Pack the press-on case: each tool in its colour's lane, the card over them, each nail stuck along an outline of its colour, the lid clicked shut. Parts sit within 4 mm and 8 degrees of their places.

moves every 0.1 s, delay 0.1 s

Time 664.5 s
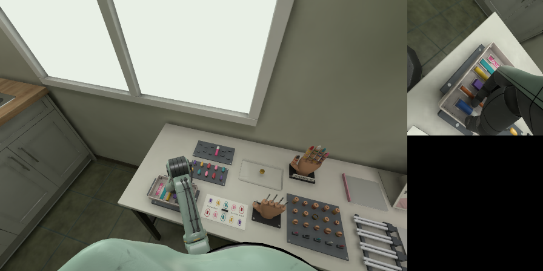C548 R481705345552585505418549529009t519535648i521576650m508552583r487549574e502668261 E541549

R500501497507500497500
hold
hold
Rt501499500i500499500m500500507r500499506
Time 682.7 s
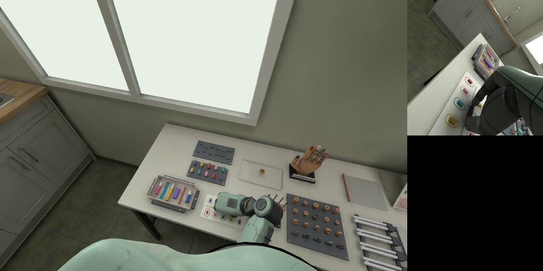C548 R523708328504596526405496531012t519535649i521579650m508553588r487549578e503669239 E541549

Rm500500496r500500497
Rt501511497i501489497m500500496r500500497
Rt501507498i501493498r500500497
Rt501506499i501494499m500500496r500501497
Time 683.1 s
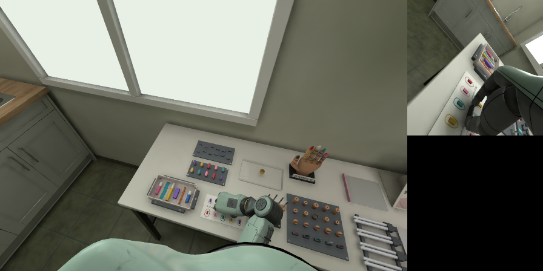C548 R523708328504596526405496531012t519535649i521578650m508553583r487549574e503669239 E541549

Rr500501497
R500498500m500500497
R500494500r500501498
R500487501
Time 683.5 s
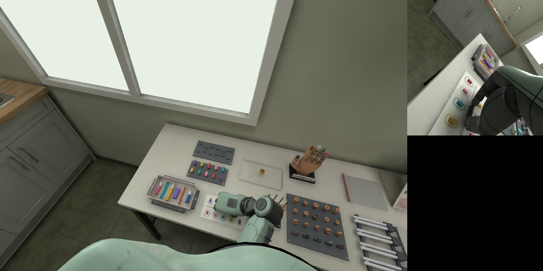C548 R523707328504597526405496531013t519534649i521579651m508553579r487550571e503669239 E541549

R499477501
R489473503501500500500
R473476509t501507498
R460484513501499500500t501509498i501491498m500501499r500501499
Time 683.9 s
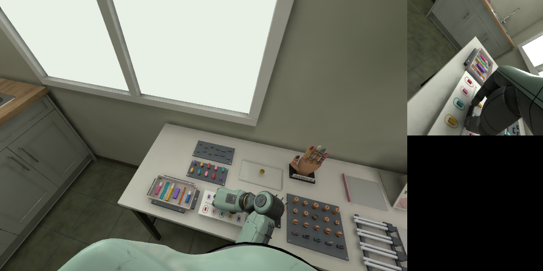C548 R519697329505596527405496532013t519534649i521579651m508553579r487550570e504669240 E541549

R455492516502499501500t501510497i501490497m500501498
R454498516503500501500t501511497i501489497r500501498
R454500516503500501500t501512497i501488497
R454501515502499501500t501514497i502487497m500500499
